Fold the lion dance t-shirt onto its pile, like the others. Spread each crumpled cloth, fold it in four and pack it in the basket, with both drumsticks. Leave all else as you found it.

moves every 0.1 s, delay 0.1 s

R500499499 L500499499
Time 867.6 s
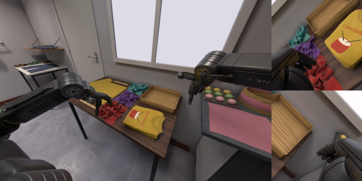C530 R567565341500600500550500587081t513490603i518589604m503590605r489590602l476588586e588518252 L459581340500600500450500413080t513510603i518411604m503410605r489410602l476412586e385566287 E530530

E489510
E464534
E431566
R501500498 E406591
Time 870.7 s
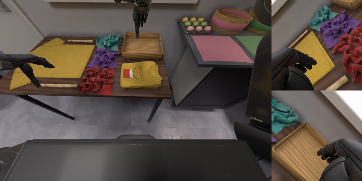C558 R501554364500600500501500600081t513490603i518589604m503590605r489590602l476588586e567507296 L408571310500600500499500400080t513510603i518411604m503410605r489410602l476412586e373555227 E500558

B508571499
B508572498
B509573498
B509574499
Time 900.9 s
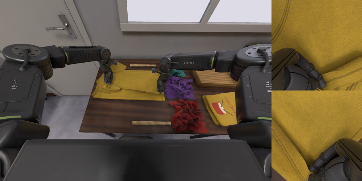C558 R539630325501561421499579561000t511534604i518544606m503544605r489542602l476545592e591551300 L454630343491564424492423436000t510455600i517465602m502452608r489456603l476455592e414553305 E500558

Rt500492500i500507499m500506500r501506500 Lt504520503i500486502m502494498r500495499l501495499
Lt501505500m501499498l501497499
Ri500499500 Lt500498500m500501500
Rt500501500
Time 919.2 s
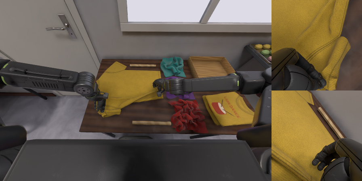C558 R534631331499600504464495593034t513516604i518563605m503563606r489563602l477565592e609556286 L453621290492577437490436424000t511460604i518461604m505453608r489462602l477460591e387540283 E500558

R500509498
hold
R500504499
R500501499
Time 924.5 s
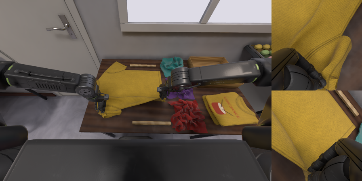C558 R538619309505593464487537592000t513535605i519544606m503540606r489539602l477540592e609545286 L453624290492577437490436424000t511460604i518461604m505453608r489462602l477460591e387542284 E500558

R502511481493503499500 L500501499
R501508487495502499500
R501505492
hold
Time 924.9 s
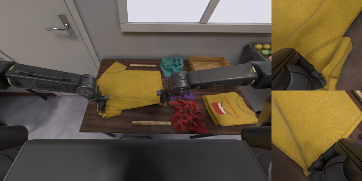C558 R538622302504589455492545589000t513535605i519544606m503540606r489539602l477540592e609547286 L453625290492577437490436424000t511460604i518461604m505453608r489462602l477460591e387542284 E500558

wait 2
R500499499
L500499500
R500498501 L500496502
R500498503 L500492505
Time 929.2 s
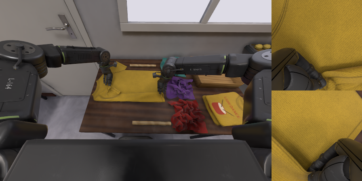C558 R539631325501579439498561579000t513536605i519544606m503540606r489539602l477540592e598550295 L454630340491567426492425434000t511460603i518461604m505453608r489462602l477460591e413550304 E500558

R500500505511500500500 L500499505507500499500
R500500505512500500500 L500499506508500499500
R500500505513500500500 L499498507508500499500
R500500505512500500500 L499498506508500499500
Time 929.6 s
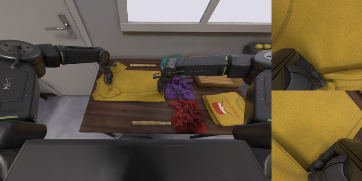C558 R539631327501585447498553585000t513536605i519544606m503540606r489539602l477540592e599550295 L454630342491571430491430429000t511460603i518461604m505453608r489462602l477460591e411549304 E500558

R499500504510500500500 L500499505507500499500
R499500502507500500500 L500499503
hold
hold
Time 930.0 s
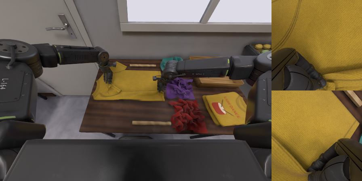C558 R539632329501590456498544590000t513536605i519544606m503540606r489539602l477540592e600550294 L454630344492576435491435425000t511460603i518462604m505453608r489462602l477460591e410548303 E500558

R500499499
hold
hold
Rt504531482i497482491m502491494r500502500l499502500 Lt506474485i498513493m500513493r500497501l499498501
Rt502511494i499498498m500505498r499510501l496511502 Lt503495496i500498499m499500497r499490501l497489502
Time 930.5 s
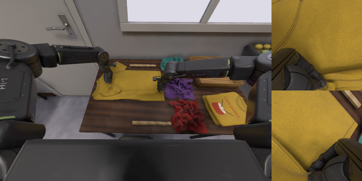C558 R539632329501591458498542591000t513535605i519544606m503540606r489539602l477540592e601550294 L454630345492577436491436424000t511460603i518461604m505453608r489462602l477460592e410548303 E500558

Rt500486500i499517501m500521501r499522501l498523501 Lt501519501i501479503m498488498r499479501l499477501
Rt500476500i500521499m502523500r500525500l500523500 Lt502525502i500477501m498485498r500478500l501476499
Rt500472500i499522498m502517499 Lt502530502i500480501m499487498
Rt500484500i499511499m501510499r501508499l501507499 Lt500517500i499488499m500489499r501491499l502492499
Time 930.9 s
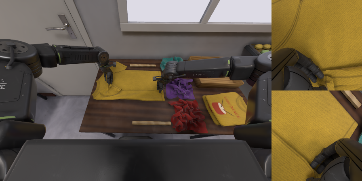C558 R539632329501591458498542591027t513521605i518561606m503560606r489561603l475562593e601550294 L454630345492577436491436424023t513477605i518442606m504441606r488441603l475437593e410548303 E500558

Rt500495500i499503500r501503499l502505499 Lt500507500m500494500r501494499
Lt500501500m500497500
Rr500501500 Ll500499500
Rt500501500
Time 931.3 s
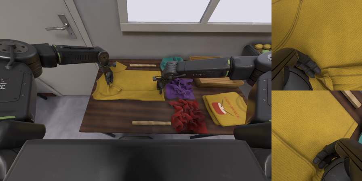C558 R539632329501591458498542591043t512512605i517567606m503567605r489567602l477569592e601550294 L454630345492577436491436424042t513488605i518434606m503433605r490433602l477431592e410548303 E500558

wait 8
R500498500501500500500 L500498500501500500500
R500495501502500500500e500495500 L500495501502500500500
R500491502504501500500e501494499 L500491502504500500500
R500487503505501500500e502493498 L500487502506500499500
R500484504506501500500e502492498 L499484503507500499500
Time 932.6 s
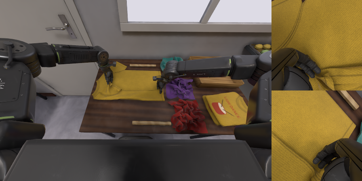C558 R539630330501592460499540592042t512512605i517567606m503567605r489567602l477569592e601549293 L454629345492578438491438422042t513488605i518434606m503433605r490433602l477431592e409547303 E500558

R500483505507500500500 L499482503508501499500
R500483505507500500500 L500483503507501499500
R500485505506500500500 L500485503507500499500
R500488503505500500500 L500489502505500499500
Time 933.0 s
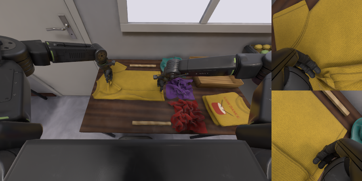C558 R539627331501594465499535594042t512512605i517567606m503567605r489567602l477569592e602547292 L454625347493582444490443418042t513488605i518434606m503433605r490433602l477431592e407544301 E500558

L500493501
hold
hold
hold
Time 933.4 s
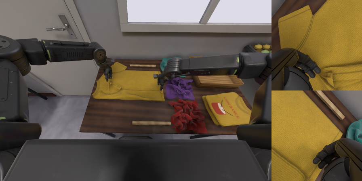C558 R539624332501595469499531595042t512512605i517567606m503567605r489567602l477569592e603546292 L454623348493585447489447416042t513488605i518433606m503433605r490433602l477431592e406543300 E500558

hold
L501499496503501500500
L503499493506502499500
L505499490510504499500
L506499488513505498500
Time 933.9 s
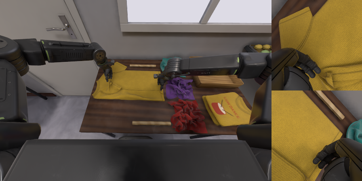C558 R539624332501595469499531595042t512512605i517567606m503567605r489567602l477569592e603546292 L454623347493587450488450414042t513488605i518433606m503433605r490433602l477431592e405542300 E500558

L507499486515506498500
L507499486517506497500
L508499485518507496500
L508499485519508495500e478509483
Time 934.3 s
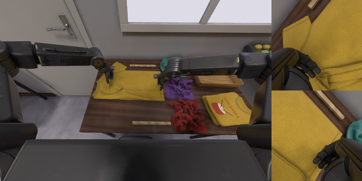C558 R539624332501595469499531595042t512512605i517567606m503567605r489567602l477569592e603546292 L456623344492593465482464408042t513488605i518433606m503433605r490433602l477431592e400541296 E500558

L507499486519508495500
L507500487520508494500
L506500489520509494500
L505500490521509493500
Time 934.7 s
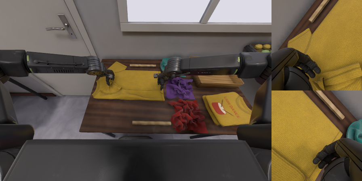C558 R539623332501595469499531595042t512512605i517567606m503567605r489567602l477569592e603546292 L458622341495599485473485405042t513488605i518433606m503433605r490433602l477431592e394543291 E500558

L504501491520509493500
L503501492520509492500
L502504494519508492500
L502508496518508492500
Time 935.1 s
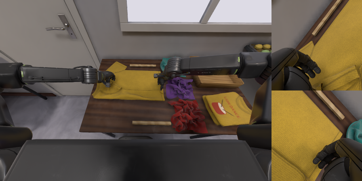C558 R539623332501595469499531595042t512512605i517567606m503567605r489567602l477569592e603546292 L460623339503600507463507407042t513488605i518433606m503433605r490433602l477431592e388549285 E500558

L501514497516507493500
L500518498515507493500
L499520499513506494500
L499519499511505495500
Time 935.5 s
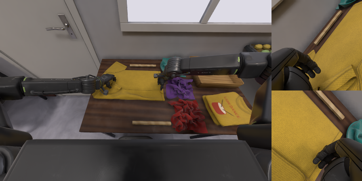C558 R539623333501595469499531595042t512512605i517567606m503567605r489567602l477569592e603546292 L460626339510597521458523412042t513488605i518433606m503433605r490433602l477431592e384557280 E500558

L499514499
L500508498504502498500
L500503499
hold
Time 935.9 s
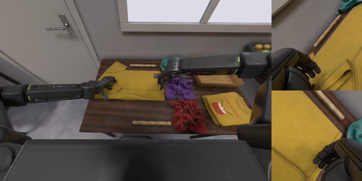C558 R539623333501595469499531595042t512512605i517567606m503567605r489567602l477569592e603546292 L460631339516594530456533417042t513488605i518433606m503433605r490433602l477431592e383563277 E500558

hold
hold
L503500503
L505500507
L507500511e508500512
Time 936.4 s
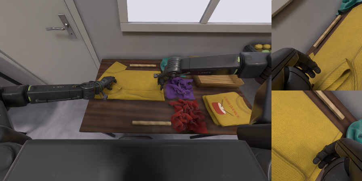C558 R539623333501595469499531595042t512512605i517567606m503567605r489567602l477569592e603546292 L461631340516594530456534417042t513488605i518433606m503433605r490433602l477431592e382564277 E500558

L508499512501500500500e508498513
L507498512
L507497512
L507496511
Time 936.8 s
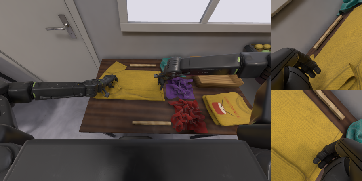C558 R539623333501595469499531595042t512512605i517567606m503567605r489567602l477569592e603546292 L463631343516594530456534417042t513488605i518433606m503433605r490433602l477431592e385563280 E500558

L507494512
L507493511
L507493512
L507494512
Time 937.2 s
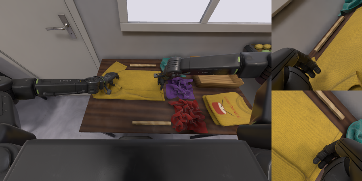C558 R539623332501595469499531595042t512512605i517567606m503567605r489567602l477569592e603546292 L465629347516594531456534417042t513488605i518433606m503433605r490433602l477431592e387563283 E500558

L507495512
L507496512
L507497512
L507498512
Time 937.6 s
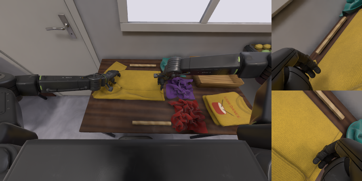C558 R539623332501595469499531595042t512512605i517567606m503567605r489567602l477569592e603546292 L467628351516594530456534417042t513488605i518433606m503433605r490433602l477431592e389562286 E500558

L507499512
L507500512
L507501512
L507502512
